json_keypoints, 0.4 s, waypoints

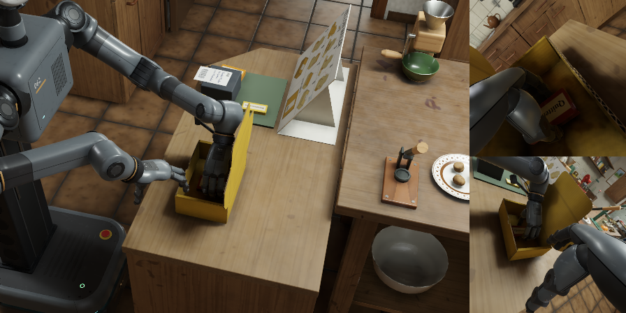R 500 -220 990, 7 6 -100, 72 69 9, 96, tips 17 -13 122, 29 106 123, 6 107 124, -18 107 121. L 595 -19 819, 1 -1 -100, 1 100 -1, 53, tips 16 -8 123, 26 -78 125, 6 -78 125, -15 -77 121. Base. Camera 861 -1195 2179, -12 69 -72, 98 21 4
{"right": {"points": [491.4, -227.1, 1109.8, 458.3, -259.8, 984.9, 541.8, -180.0, 995.8], "thumb": [17.1, -12.8, 121.9], "index": [29.1, 106.2, 123.3], "middle": [5.6, 107.1, 124.3], "ring": [-18.0, 106.8, 121.2]}, "left": {"points": [593.9, -17.3, 939.0, 595.2, 17.7, 818.5, 594.5, -55.6, 819.5], "thumb": [16.0, -7.9, 123.3], "index": [26.4, -77.8, 124.8], "middle": [5.6, -77.6, 124.7], "ring": [-15.3, -77.0, 121.0]}, "base": [0.0, 0.0, 0.000]}

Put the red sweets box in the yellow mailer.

{"right": {"points": [490.9, -225.9, 1109.9, 457.8, -258.7, 985.1, 541.3, -178.9, 995.9], "thumb": [17.8, -13.2, 122.0], "index": [28.8, 105.9, 122.9], "middle": [5.6, 107.3, 124.3], "ring": [-17.5, 106.9, 120.6]}, "left": {"points": [593.6, -15.7, 937.0, 595.2, 32.8, 816.1, 594.5, -68.7, 818.0], "thumb": [17.0, 7.7, 122.9], "index": [28.0, -94.7, 124.9], "middle": [5.6, -94.5, 124.7], "ring": [-17.0, -94.8, 121.0]}}
